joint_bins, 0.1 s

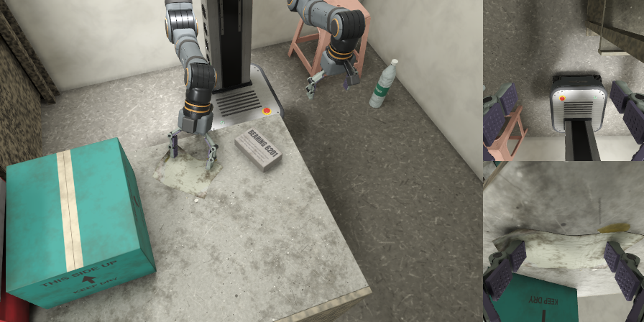R joints 36 8 73 -10 -84 34, 676 -346 790, 40 -31 -86, 63 78 1, 96. L joints 45 -16 70 -13 -115 6, 596 96 829, 0 0 -100, 0 -100 0, 106. Torso joints 607. Camera 1212 -388 1590, -52 18 -84, 32 95 1

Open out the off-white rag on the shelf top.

128 128 128 128 128 128 229 128 128 128 128 128 128 255 128
